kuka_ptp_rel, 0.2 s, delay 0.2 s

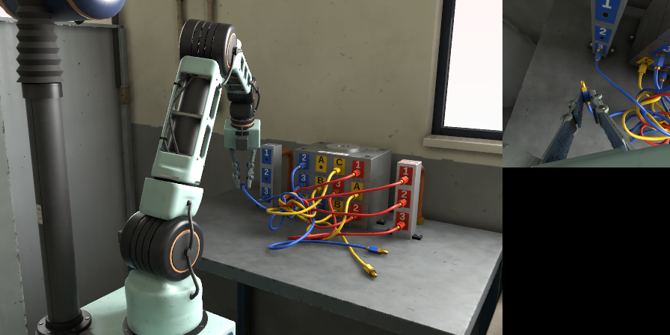R joints 1 19 25 94 -5 49 -9, 562 207 129, 27 18 -94, 55 -84 0, 16. Torso joints 247. Base. Camera -515 -555 474, 80 55 -23, 56 -83 0

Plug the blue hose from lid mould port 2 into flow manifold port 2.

PTP_REL {A1 -3.78, A2 0.37, A3 -2.48, A4 -0.83, A5 -3.03, A6 0.62, A7 10.29}
GRIP(0.0)
